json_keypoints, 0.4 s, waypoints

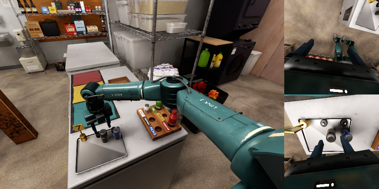R 535 -17 943, 0 0 -100, 17 -99 0, 55. L 333 311 1184, 0 -1 -100, 1 -100 1, 110. Base. Head -24 36. Camera 110 -36 1410, 74 -33 -58, -41 -91 0
{"right": {"points": [534.3, -16.7, 1062.6, 528.3, 20.3, 942.6, 541.1, -53.7, 942.6]}, "left": {"points": [333.1, 311.8, 1304.4, 334.1, 246.0, 1184.8, 332.9, 376.0, 1184.0]}, "base": [0.0, 0.0, 0.000], "head": [-0.418, 0.620]}

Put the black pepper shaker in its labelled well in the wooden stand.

{"right": {"points": [534.4, -17.3, 1052.8, 528.5, 19.7, 932.8, 541.3, -54.2, 932.8]}, "left": {"points": [332.8, 311.9, 1304.4, 333.8, 246.1, 1184.8, 332.6, 376.1, 1184.0]}, "base": [-0.1, 0.1, 0.000]}
